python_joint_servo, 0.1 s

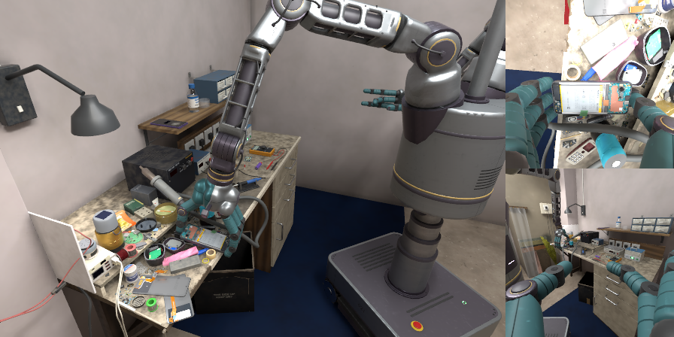R joints 53 65 17 100 35 74 -67, 500 -145 1032, 0 100 1, 100 0 0, 74, tips 0 -53 232, 37 161 210, 0 50 235, -37 164 207. L joints 64 53 -32 88 74 24 92, 128 943 796, 9 22 -97, 56 80 24, 161, tips 0 99 231, 37 -88 234, 0 -89 234, -37 -86 234. Torso joints 240. Camera -701 1115 1503, 81 -34 -47, -39 -92 -1
right.servo_j([0.931, 1.137, 0.293, 1.740, 0.604, 1.283, -1.171])
right.gripper.move(0.074)
right.move_thumb(0.000, -0.053, 0.232)
right.move_index(0.037, 0.161, 0.210)
right.move_middle(0.000, 0.050, 0.235)
right.move_ring(-0.037, 0.164, 0.207)
left.servo_j([1.119, 0.924, -0.551, 1.543, 1.290, 0.414, 1.611])
left.gripper.move(0.161)
left.move_thumb(0.000, 0.099, 0.231)
left.move_index(0.037, -0.088, 0.234)
left.move_middle(0.000, -0.089, 0.234)
left.move_ring(-0.037, -0.086, 0.234)
torso.move(0.240)

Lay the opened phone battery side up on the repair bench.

right.move_index(0.037, 0.165, 0.206)
right.move_ring(-0.037, 0.164, 0.206)
left.servo_j([1.105, 0.934, -0.572, 1.532, 1.265, 0.430, 1.650])
left.gripper.move(0.162)
left.move_thumb(0.000, 0.100, 0.231)
left.move_index(0.037, -0.089, 0.235)
left.move_middle(0.000, -0.090, 0.234)
left.move_ring(-0.037, -0.088, 0.234)
